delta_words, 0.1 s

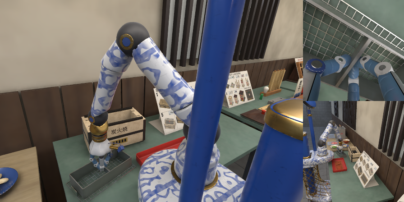R -191 576 609, -1 100 0, -65 0 -76, 0, tips 0 -13 146, 4 3 146, -6 4 145. Base. Camera 625, 2 38 92, 100 -5 0

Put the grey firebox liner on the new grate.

R left 1 up 2 open 24t500523486i473483475m527485477 B500500500
